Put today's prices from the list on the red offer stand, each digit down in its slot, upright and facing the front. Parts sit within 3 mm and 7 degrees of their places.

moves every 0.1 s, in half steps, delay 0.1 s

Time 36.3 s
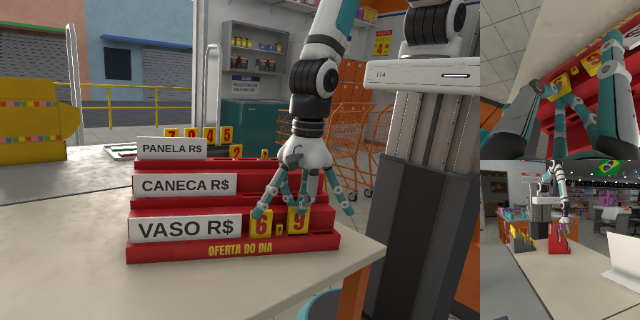C515 R538557391501600501481499598007t500488645i599468641m506510646r494509646l405469643e572402418

R500500502
hold
hold
Rt500521486m491482487r509482487
R502498502500498500500t500508496i501500500m496493496r503493496l499500499
Rt500499500m500501500r500501500l499500500
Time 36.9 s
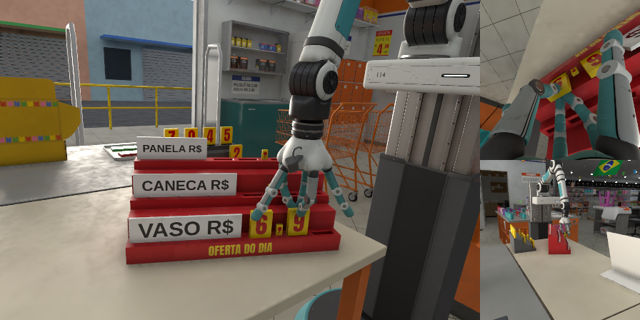C515 R538557391501600501481499598008t500488646i599468641m506510646r494510646l405469643e572402417

hold
R499496504t500500499m501500499r500500499l498499499
R500492502500498500500t500500499i499500501m501500499r499500499
R502486502t500498500i502499499m502502500r497503500l497499498
R501478504t500497500m503504500r497504500
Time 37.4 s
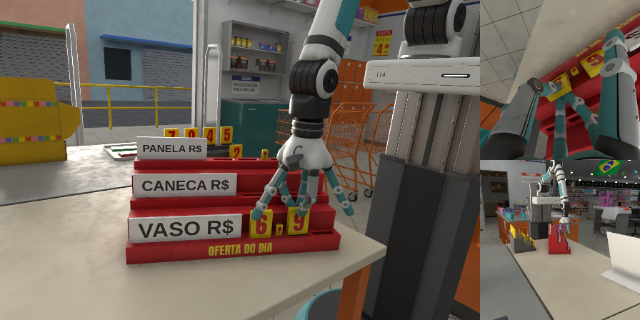C515 R538556391501600501479499598013t500485646i599468640m508512646r492512646l404469643e572402417

R497460506
R492442513i506498496m502502500l493498495
R480428530500496500500m501501501l492497494
R465420548500492500500t500499501i506498496r499500501l487496490
R453422564500492500500i508498493
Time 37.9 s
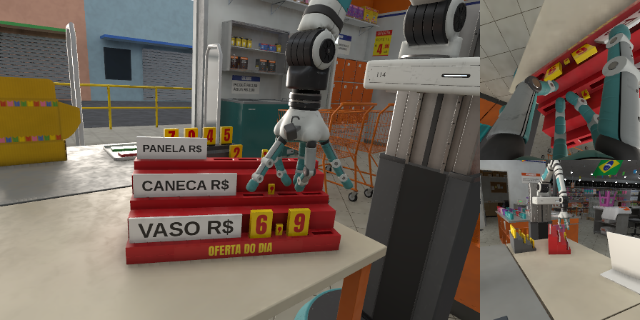C515 R535542395500600501477499597020t500482646i604466637m511515646r490515646l400467640e576393423

R441430577500490500500i507498494l493498494
R436440584500488500500i504499497l496499496
R432450588500488500500i504499496l496499496
R429460591500486500500
R427468595500486500500i502499498
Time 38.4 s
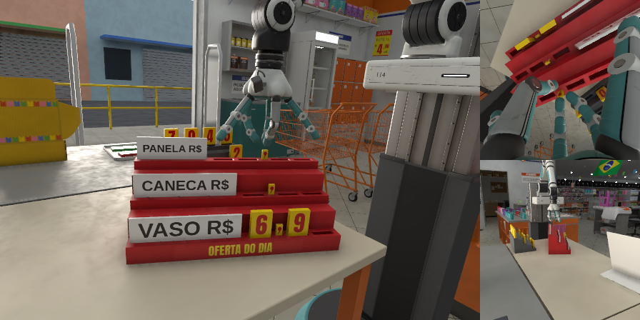C515 R518525417500600500467500594021t500481647i611464631m511515647r489515647l389464631e577383440

R427476595500488500500
R429486595500486500500
R429502595500486502500
R429516593502488502500
R436532582502488500500
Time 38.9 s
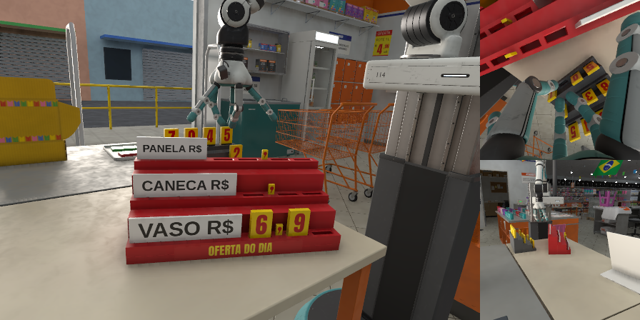C515 R497522443500600499454501589021t500481647i613463629m511515647r489515647l388464629e570387453

R446546569500490502500
R463556549500494502500
R480558530502496502500
R490550515
R497538506
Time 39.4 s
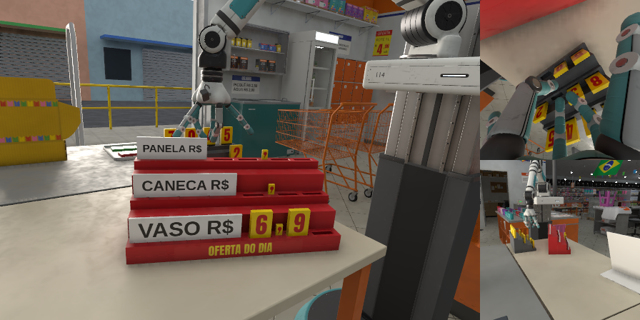C515 R486536458500600500448500586021t500481647i613463629m511515647r489515647l388464629e558400460

R502526502500500500500
R504516501
R502506500
R502502500
hold
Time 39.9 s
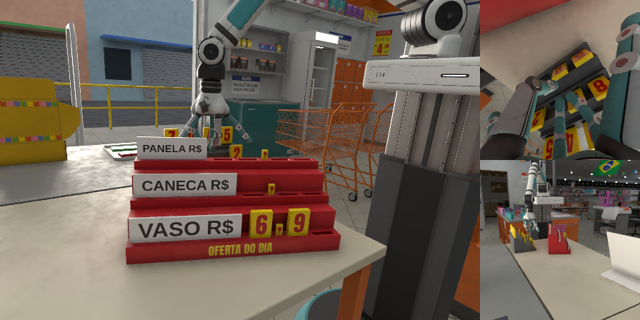C515 R485542458500600500448500585021t500481647i613463629m511515647r489515647l388464629e555404461

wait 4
R502498498
hold
hold
hold
R504512499
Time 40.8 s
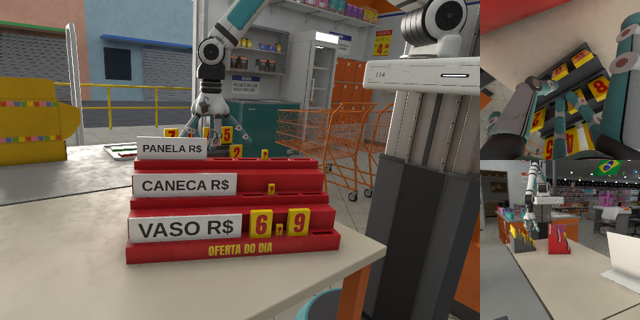C515 R485542458500600500448500586021t500481647i613463629m511515647r489515647l388464629e555405461

R504526499500498500500
R502542498
R500552500
R502552500
R502542500500500502500
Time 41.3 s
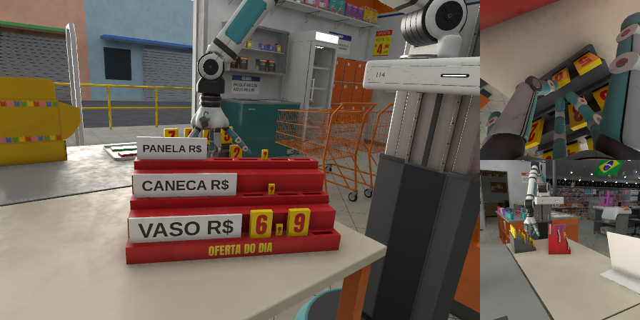C515 R486553457501600500447500585021t500481647i613463629m511515647r489515647l388464629e551411460

R502528500
R502516500
R502508500
R502504500
hold
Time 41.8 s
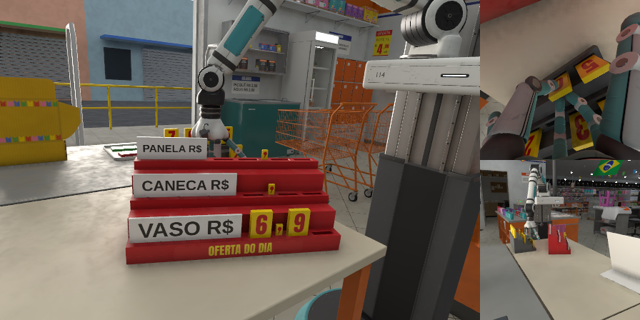C515 R486559457500600500447500585021t500481647i613463629m511515647r489515647l388464629e549416460

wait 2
R502496502t500504500m498497500r503497500
R499496504t500506500m497496500r503496500
R500498502500502500500t500506500m497495500r504495500
R502498500t500506500m497495500r504495500
Rt500501499r501499499
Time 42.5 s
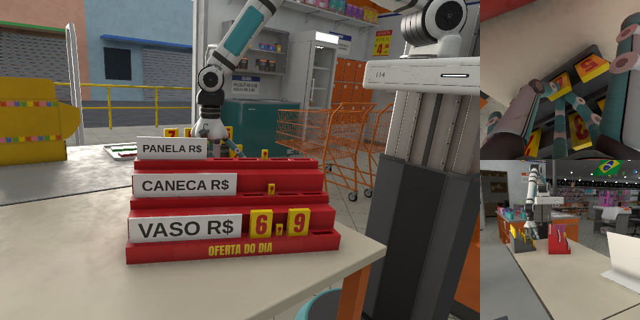C515 R485559458500600500448500585013t500486647i613463629m509512647r491512647l388464629e549416460

Rt500512493i498501502m494492494r506491494l502500502
R502490500t500522484i495502504m489484486r511483486l505501504
R502476502500502500500t500529478i494502505m485479481r515478481l506502505
R502456500i494502505m486480483l506502505
R504436499i494502505m487480483r513479483l506502505
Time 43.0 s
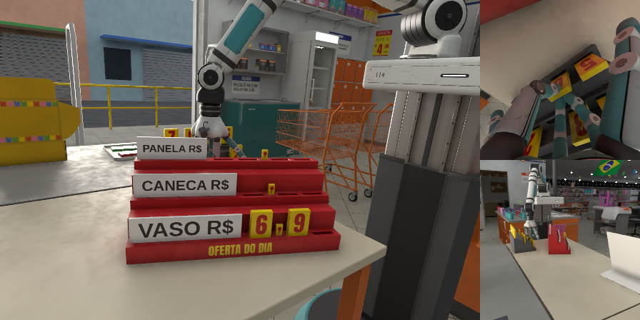C515 R485557458500600500449500586008t500488646i608465633m506510646r494510646l392465633e550415460

R509414493i494502505l506502505
R516398486500502500500t500527480i494502504l506502504
R530390474500504500500i494502504l506502504
R544392461500506500500i494502504l506502504
R557402449500508498500i493502504l507502504
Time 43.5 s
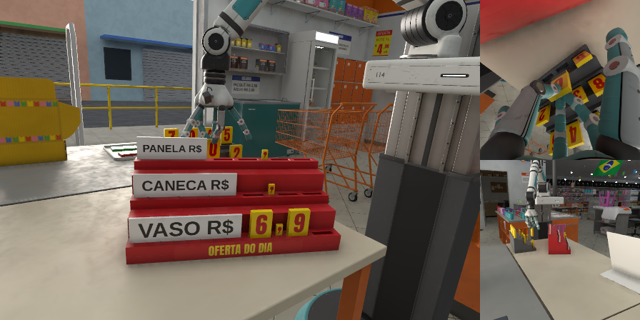C515 R489533454499600500450500587008t500489646i600468640m506510646r494510646l401467640e560397459

R567416438498510498500
R578434430498512498500
R585450425500512498500i496501502m488479484r512478483l504502502
R588466419500512500500
R590480417500512500500
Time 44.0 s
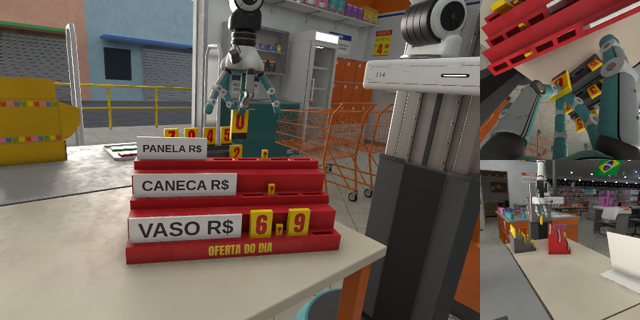C515 R508512437500600500459500591008t500489646i593470644m506510646r494510646l408470644e580378452

R592496418498512498500
R590510417498514498500
R588526419498514498500
R585540421498512500500
R580556428500510500500
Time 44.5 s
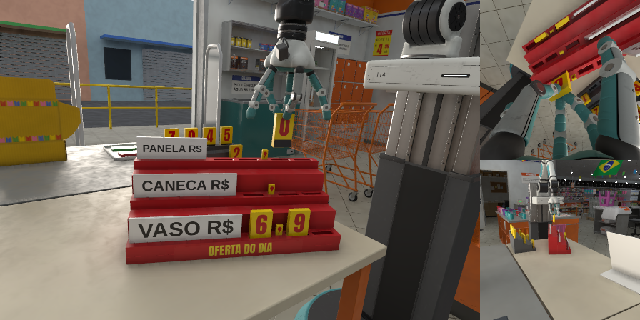C515 R533513413500600500471500596008t500489646i590470645m506510646r494510646l410471645e592373443

R573570435500510500500
R560580448498508500500
R546584460498506498500
R530582476498506500500
R518572486i499501500m489478483r511478483l501500500
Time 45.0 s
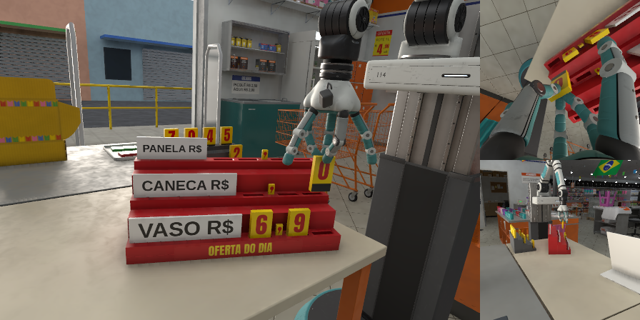C515 R551533396500600501479499598008t500489646i590470645m506510646r494510646l410471645e588381428

R509556495
R504542501498500500500
R502528502
R502516502
R500508502
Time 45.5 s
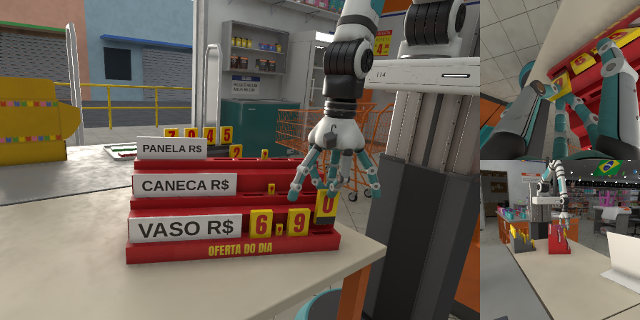C515 R553548394500600500481500598008t500488646i589471645m506510646r494510646l411471645e582391419

hold
R499502504
hold
R502500502
R502500502
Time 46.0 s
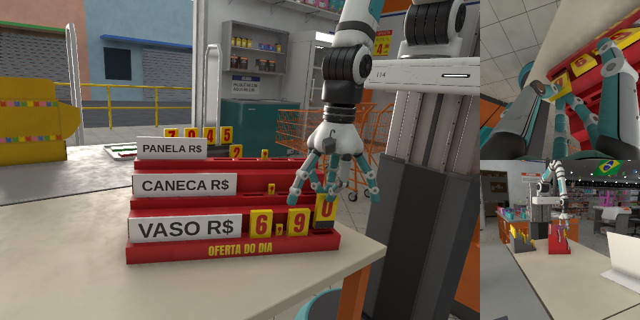C515 R553550394500600500481500598008t500488646i589471645m506510646r494510646l411471645e581392419

hold
Rm490478483r510477483
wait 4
R499498504
hold
hold
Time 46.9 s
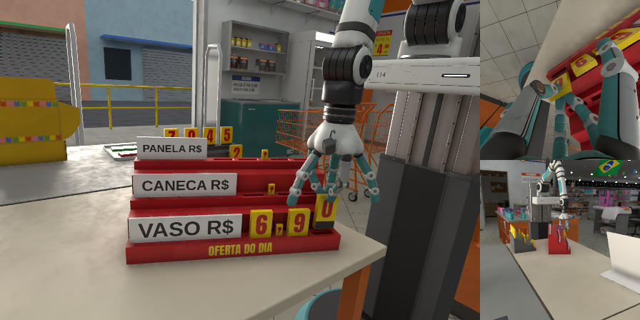C515 R553550394500600500481500598007t500488646i589471645m506510646r493510646l411471645e581392419

hold
R500502502498500498500
R499506504499498496500
R497506504499498496500
R499508504
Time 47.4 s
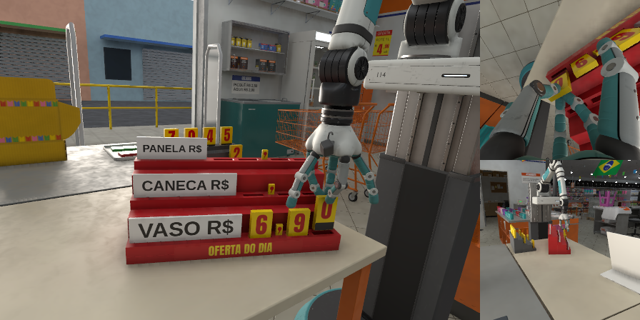C515 R553551394502600499480501598007t500488646i589471645m506510646r493510646l411471645e580393419

R502508502
R502508502
R502506502t500527479r509477483
R500508502
R500508502
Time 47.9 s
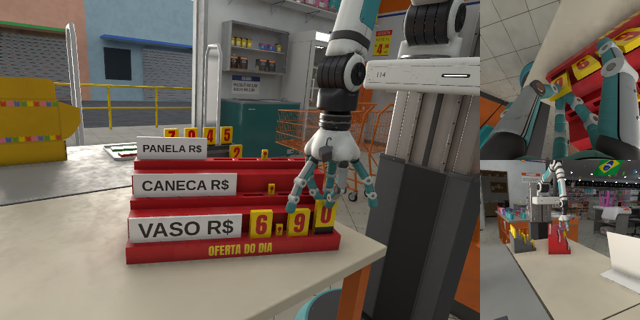C515 R553553394502600499480502598007t500488646i589471645m506510646r493510646l411471645e578395418

R502508502
R502508502m491478484
R499508504
R499508504
R502508502
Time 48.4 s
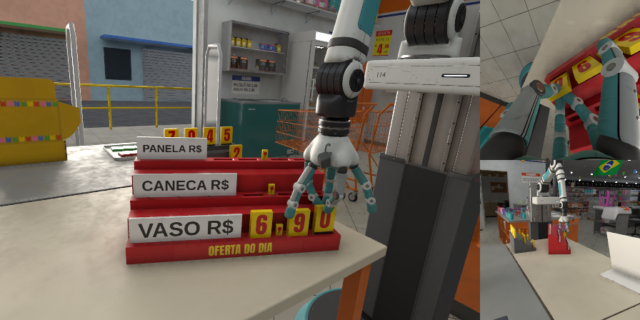C515 R553556394502600499480502598007t500488646i589471645m506510646r493510646l411471645e577397417

hold
R502500502
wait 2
Rt500515491m495488493r505488493
Rt500499500m500499500r500499500
Rm500501500r500501500
R499498504500498500500m500501500r500501500
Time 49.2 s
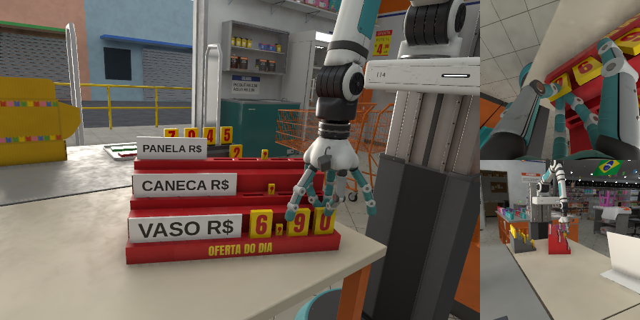C515 R553557394502600499480502598009t500487647i589471645m507510646r493510646l411471645e576398416

R499496504t500501499m501501499r499501499
R500494502t500500499
R502486502t500496499m503503499r497503499
R502478502
R497460508i502499499l498499499
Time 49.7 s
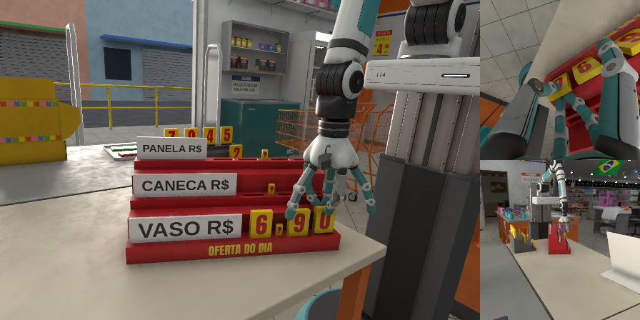C515 R553556394502600499479501598014t500485646i589471645m508512645r492512646l411471645e577397417

R488444513500498500500i511496494m501501501r499501501l489496494
R470434528500496500500t500499501i516495491m501501501r499501501l487496492
R452430544500496500500i515495490l484495490
R434432558500494500500i512496491l486496490
R424438566500492500500i509497493l490497492
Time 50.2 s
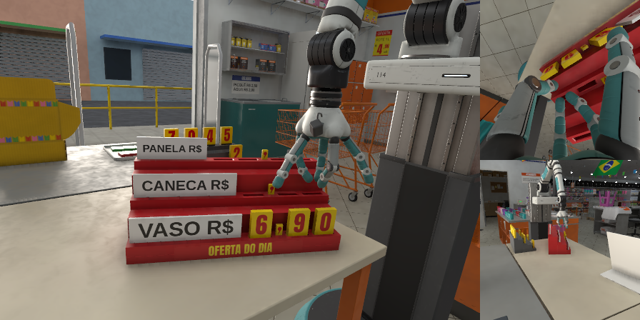C515 R546541399502600499477502597021t500481647i603467637m510515646r489515646l398467638e581387427

R420444572500492500500i506498495
R417450574502492502500i503499497l497499497
R413456575502492502500
R413460575502492500500
R413464577500492500500
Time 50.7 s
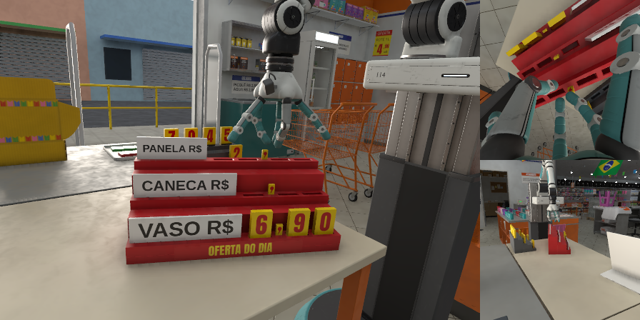C515 R524526419502600499469502595021t500481647i612464630m511515646r489515646l388464630e579381442

R413468577500492502500
R413470577502492502500
R413474577502492502500
R413478579502492502500
R411480579502492502500
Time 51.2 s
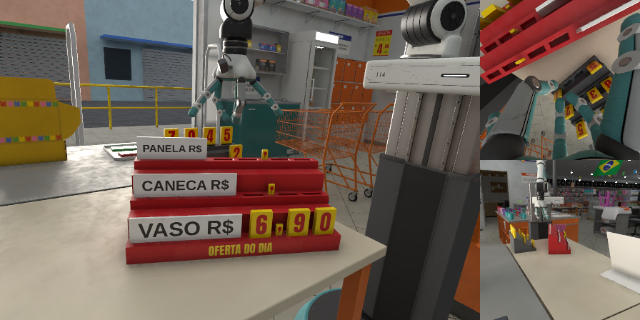C515 R499518440501600499462501592021t500481647i612464629m511515646r489515646l388464629e571385453

R411484579500492500500
R411488579500492500500
R411494579502490502500
R411500577502490502500
R418508572500492502500
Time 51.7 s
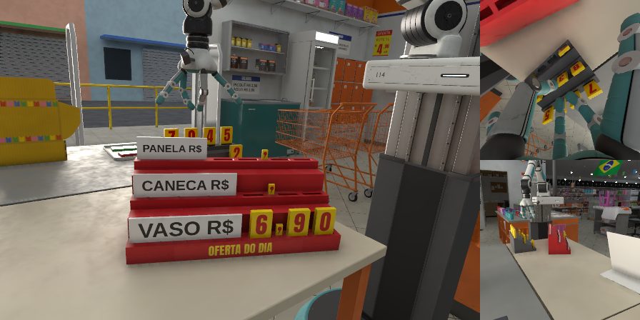C515 R474514462501600500454501589021t500481647i612464629m511515646r489515646l388464629e559397463

R427518563500494502500
R443526551502496502500
R456532539502496502500
R475534523
R488534511
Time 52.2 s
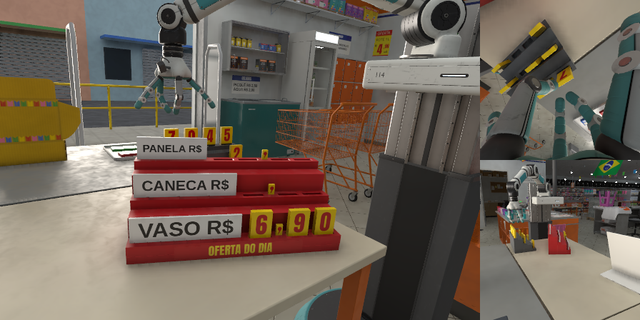C515 R456519477502600500449501586021t500481647i612464629m511515646r489515646l388464629e548419470

R497522504
R502514500
hold
R502502500
R502500500500498502500
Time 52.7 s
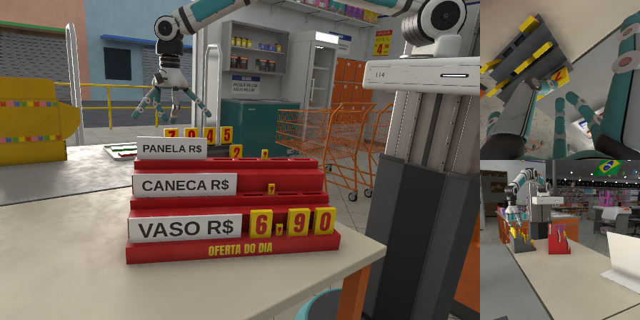C515 R453527479501600500449501586021t500481647i612464629m511515646r489515646l388464629e546424471

hold
hold
hold
hold
R504496497
hold
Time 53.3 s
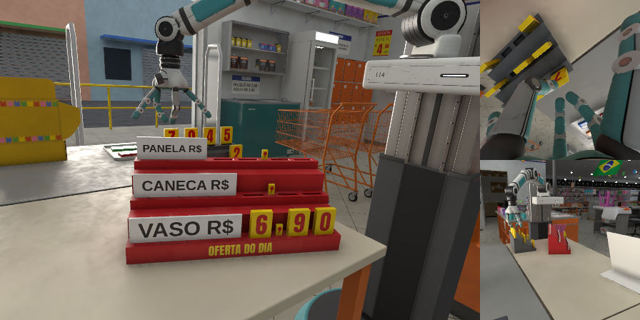C515 R453527480500600500448500585021t500481647i612464629m511515646r489515646l388464629e546424471

hold
R504498499
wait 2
R504508501
R504520499500498500500
R504526499
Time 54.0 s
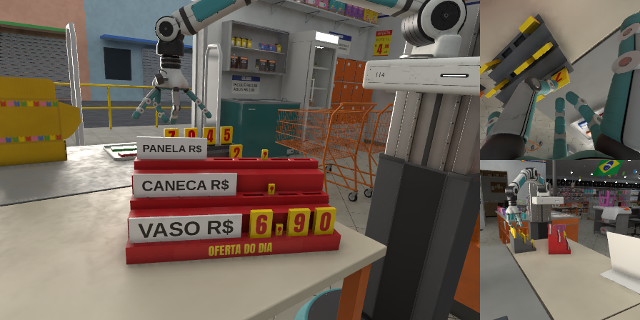C515 R453528479500600500448500585021t500481647i612464629m511515646r489515646l388464629e546424471

R502526500
R502518500
R502510500
hold
R504500499
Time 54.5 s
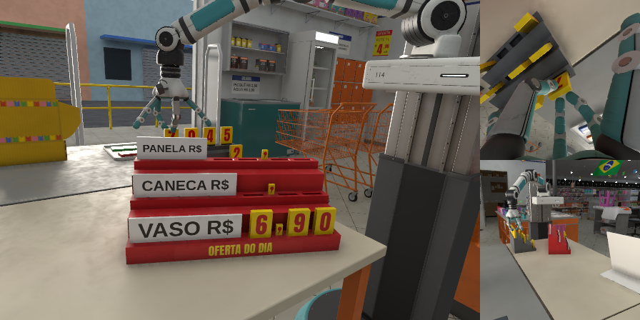C515 R453534479500600500447500585021t500481647i612464629m511515646r489515646l388464629e545428471

hold
hold
R502498500
hold
Rt500502500m500499500r500499500
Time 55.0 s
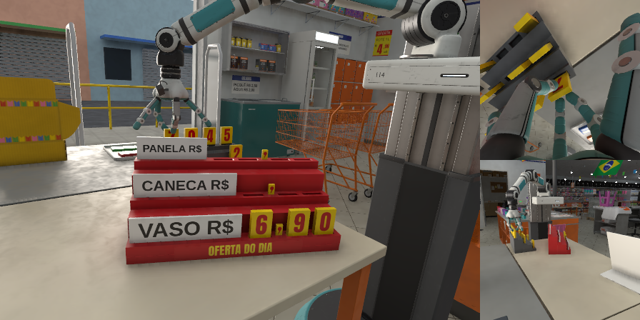C515 R453534479500600500447500585021t500481647i612464629m511515646r489515646l388464629e545428471

Rt500505500m498497501r502496501
R502496500t500505500r502496500
R502496500500502500500t500505500m497496500r503496500
Rt500505500m497495500r504495500
R504498501500502500500t500501500m496495500r502497500
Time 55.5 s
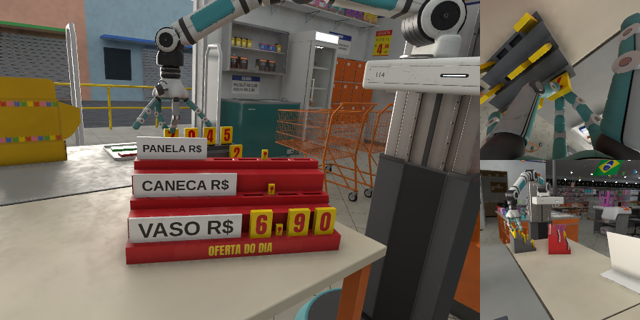C515 R453534479500600500448500585013t500486647i612464629m509512647r491512647l388464629e545428471

R504496501t500511493i498501502m494492494r506492494l501500502
R504490501t500522485i496501504m489484487r511485487l503501503
R502480498t500529477i494502505m486479481r515479481l506502505
R502462498t500527479i494502505r513480482l506502505
R507450495t500527479i494502505r513479483l506502505
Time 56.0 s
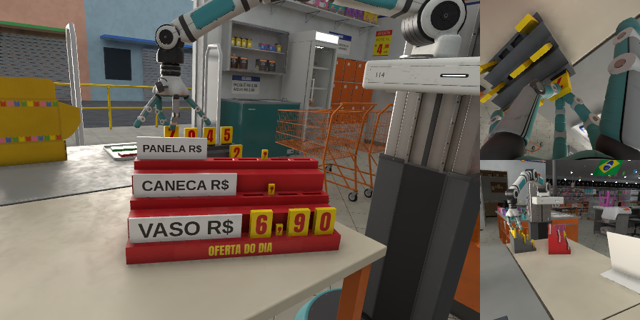C515 R453532479501600500448500586008t500488646i609465632m506510646r494510646l390465632e546427471

R519444480500502500500t500527480i494502505l506502505
R533446464500506500500i494502504l506502504
R548448444500508500500i494502504l506502504
R563456426500510500500i493502504m488479483l507502504
R572464415500510500500i493502504r512479483l507502504
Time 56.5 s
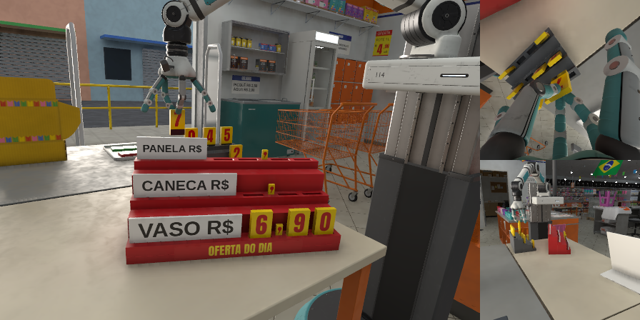C515 R461518469500600500452500588007t500489646i599468640m506510646r494510646l400468639e551411467

R577472409500512500500i494502504r512478483l507502504
R577480409500512498500i494502503l507502503
R579488410500512498500
R579494410500512500500
R577498409500512500500
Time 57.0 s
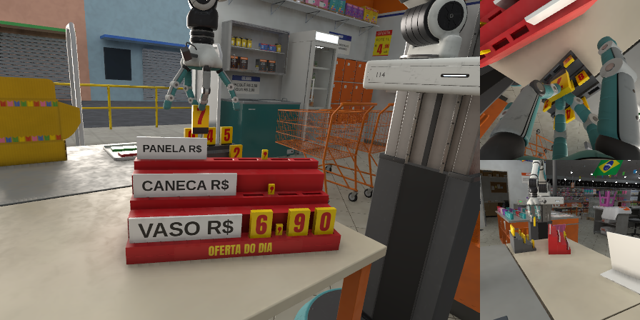C515 R482513444500600501463499593007t500489646i590471645m506510646r493510646l410471644e564392456

R577504409498512498500
R577510409498512498500
R577518411500512500500i499500500m489478483r511478483l500500501
R574526415500510500500
R567536424498510500500
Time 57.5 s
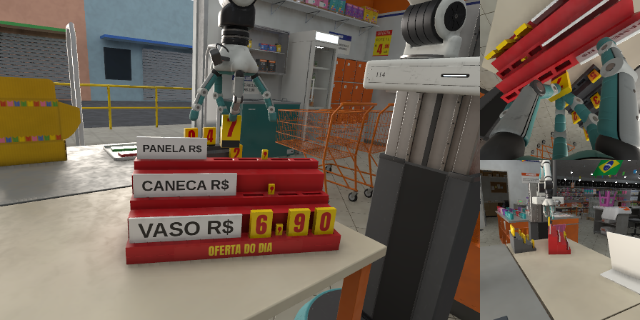C515 R503516419500600501474499597007t500489646i589471645m506510646r493510646l410471645e574385445

R555542435498510500500
R543548453
R530550470498504500500
R516544486
R507536495
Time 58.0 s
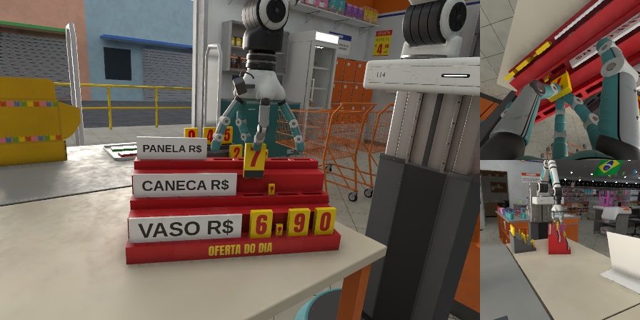C515 R515529404500600500480500598007t500489646i589471645m506510646r493510646l411471645e574388435

R502524500500500500500
R502514502m490477483r510477483
R500506502
hold
R501500504
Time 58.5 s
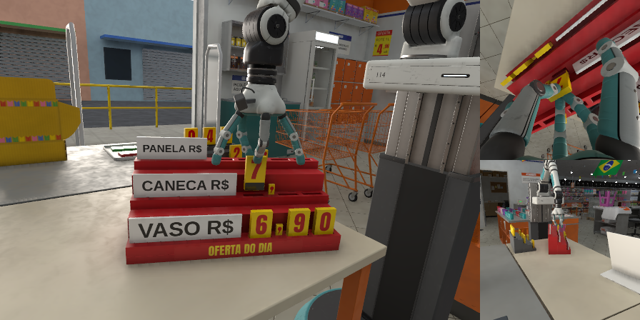C515 R515534404500600501480499598007t500488646i589471645m506510646r493510646l411471645e572391433

R501502504
hold
R500500502
hold
hold
R502498502
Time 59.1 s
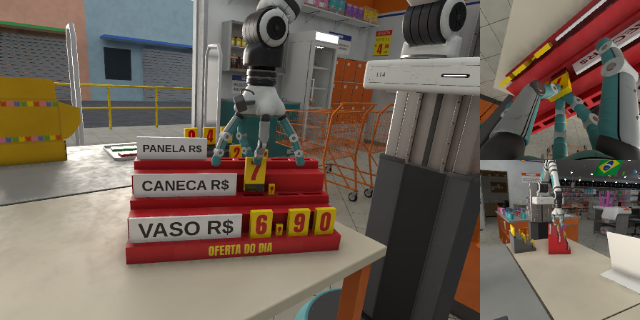C515 R515535404500600501480499598007t500488646i589471645m506510646r493510646l411471645e571392433

hold
Rr509477483
hold
R499498504
R499500504
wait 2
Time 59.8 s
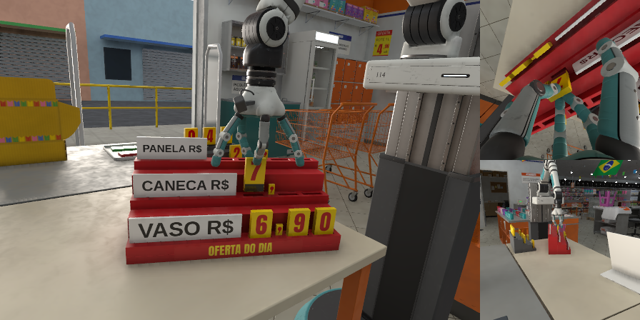C515 R515535404500600501480499598007t500488646i589471645m506510646r493510646l411471645e571392433

Rm491477483
hold
R501500504498500500500
R501504504496498499500
R501508504496496497500r508476484
R502508502
R500508502500500500500
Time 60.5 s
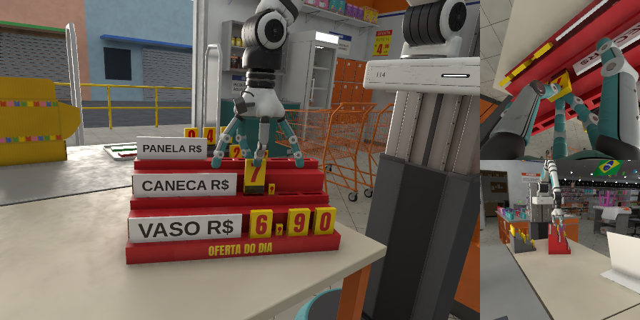C515 R515536404500600499479501598007t500488646i589471645m506510646r493510646l411471645e570393433

R502508502
R502508502
R502508502
R500508502m492477483
R500508502
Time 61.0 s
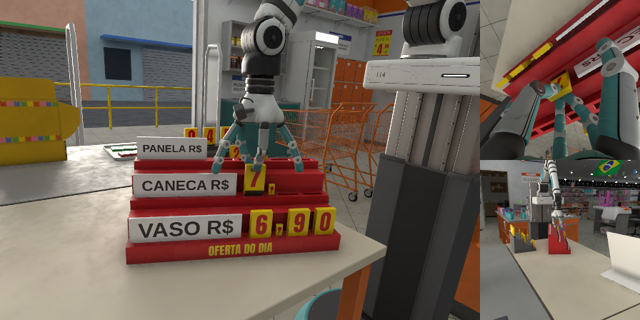C515 R515539404501600499479501598007t500488646i589471645m506510646r493509646l411471645e569394432

R500508502
R502508502
R502506502
hold
hold
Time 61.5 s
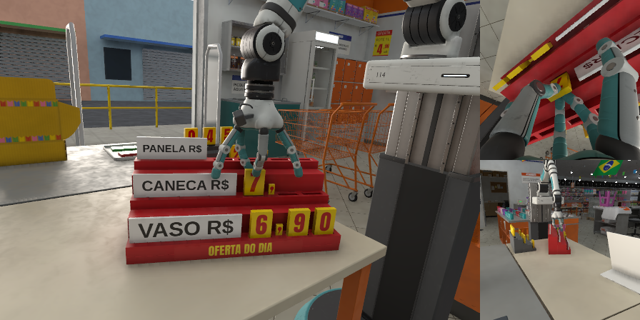C515 R515542404501600499479501598007t500488646i589471645m506510646r493509646l411471645e568396432

hold
Rt500515491m495488493r505488493
R502498502500498500500t500501500m500499500r500499500
Rt500499500m501500500r499500500
Rm500500499r499500499
R500494502t500500499m500500499r499500499
R500492502500498500500t500500499i502500499m501501500r499501500l498500499
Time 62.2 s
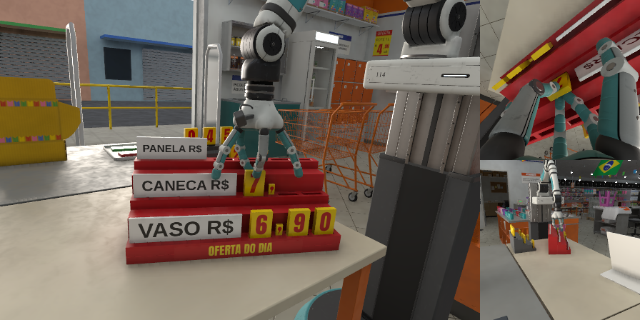C515 R515542404501600499478501598012t500485647i589471645m507511647r492511647l411471645e568396432

R502486502t500496499m503504500r497504500
R501478504m504504500
R499462510i503499499m503503500l497499498
R493448519500498500500i511496494l488496493
R486444545500496500500i513495492l485495491
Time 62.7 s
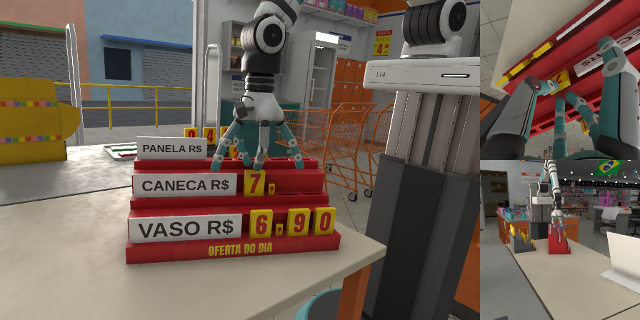C515 R515537405501600499477501597020t500482646i591471644m510515646r489514646l409471644e570393433

R476444569500494500500i513496492l485495490
R467448592500492500500i511496492l490496492
R461454606500490500500i509497493
R461462612500488500500i506498495l496499496
R460470614502488500500l497499497
